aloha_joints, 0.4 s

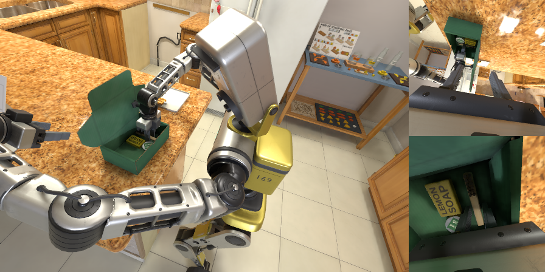R joints 109 26 -114 106 -77 71 -99, 408 -79 15, 0 0 -100, -12 -99 0, 25. L joints 114 41 -105 52 -27 95 -79, 530 210 252, -9 -76 -65, 99 -12 0, 60. Torso joints 392. Base. Camera 77 496 677, 11 -71 -69, -95 -28 13
[1.988, 0.709, -1.828, 0.912, -0.463, 1.657, -1.371, 0.55, 1.899, 0.457, -1.987, 1.845, -1.348, 1.243, -1.732, 0.23, 0.392, 0.000, 0.000, 0.000]

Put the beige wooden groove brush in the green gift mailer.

[1.988, 0.711, -1.827, 0.915, -0.463, 1.656, -1.370, 0.55, 1.922, 0.464, -1.970, 1.850, -1.324, 1.267, -1.736, 0.27, 0.392, 0.000, 0.000, 0.000]
